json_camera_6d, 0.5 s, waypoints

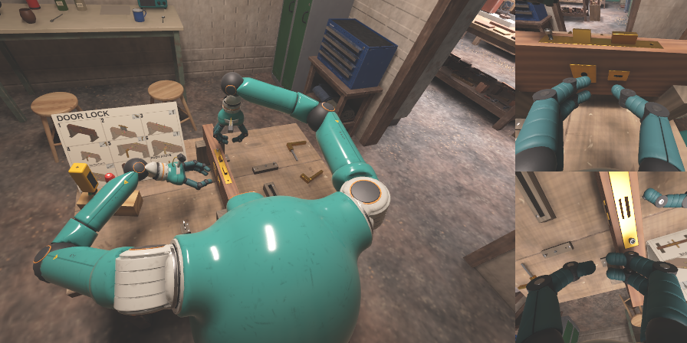R -104 -112 933, -12 66 74, -99 0 -15, 13, tips 0 -16 130, 12 14 131, -12 14 131. L -186 17 902, 80 10 59, 34 73 -58, 29, tips 0 24 145, 12 -23 146, -12 -23 146. Base. Camera 856, 11 -65 -75
{"right": {"position": [-0.104, -0.112, 0.933], "rotation": [0.098, 0.749, -0.656, -0.988, -0.004, -0.152], "gripper": 0.013, "thumb": [0.000, -0.016, 0.130], "index": [0.012, 0.014, 0.131], "middle": [-0.012, 0.014, 0.131]}, "left": {"position": [-0.186, 0.017, 0.902], "rotation": [0.495, -0.672, -0.552, 0.345, 0.734, -0.585], "gripper": 0.029, "thumb": [0.000, 0.024, 0.145], "index": [0.012, -0.023, 0.146], "middle": [-0.012, -0.023, 0.146]}, "base": [0.000, 0.000, 0.000]}

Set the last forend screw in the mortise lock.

{"right": {"position": [-0.015, -0.097, 1.013], "rotation": [-0.511, 0.602, -0.614, -0.853, -0.447, 0.271], "gripper": 0.013, "thumb": [0.000, -0.016, 0.130], "index": [0.012, 0.015, 0.131], "middle": [-0.012, 0.014, 0.131]}, "left": {"position": [-0.186, 0.017, 0.901], "rotation": [0.496, -0.676, -0.545, 0.347, 0.729, -0.589], "gripper": 0.029, "thumb": [0.000, 0.024, 0.145], "index": [0.012, -0.023, 0.147], "middle": [-0.012, -0.023, 0.147]}, "base": [-0.001, 0.000, 0.000]}
